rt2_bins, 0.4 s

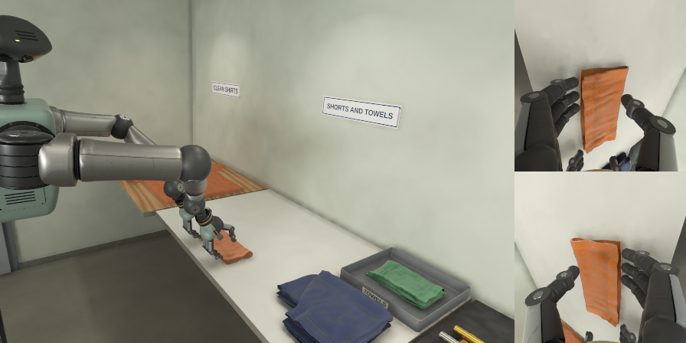R 648 -47 65, 53 -1 -85, -85 -2 -53, 63, tips 0 -41 145, 23 40 147, 0 40 146, -23 39 147. L 642 137 66, 54 1 -84, 84 0 54, 63, tips 0 41 145, 23 -40 146, 0 -40 147, -23 -40 147. Base. Camera 98 -1042 722, 54 79 -30, 83 -55 5

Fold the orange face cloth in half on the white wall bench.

0 149 129 127 129 152 128 110 128 126 128 128 130 128 128 131 128 128 130 128 151 126 127 128 153 128 110 128 131 128 128 125 128 128 125 128 128 125 128 128 128 128
